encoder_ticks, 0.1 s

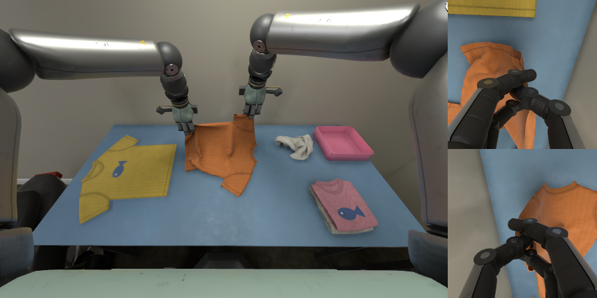R joints 120 15 -119 76 -69 20 -28, 677 -111 222, 25 0 -97, -97 1 -25, 0, tips 0 5 139, 23 -8 140, 0 17 150, -23 -9 140. L joints 117 24 -119 89 -67 14 -26, 636 154 166, 20 0 -98, 98 0 20, 0, tips 0 -5 140, 23 8 140, 0 -17 150, -23 6 141. Torso joints 658. Base. Head 0 49. Camera 134 0 602, 66 0 -75, 0 -100 0
3410,2217,695,2915,1264,2277,1728,0,0,5,139,23,-8,140,0,17,150,-23,-9,140,3380,2322,689,3057,1283,2211,1754,0,0,-5,140,23,8,140,0,-17,150,-23,6,141,658,0,0,2048,2049,2602

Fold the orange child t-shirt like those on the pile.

3446,2225,712,2938,1219,2322,1729,0,0,18,129,23,-9,140,0,-10,138,-23,-9,140,3422,2330,691,3088,1260,2253,1768,0,0,-19,130,23,8,140,0,9,139,-23,8,140,658,0,0,2048,2051,2602
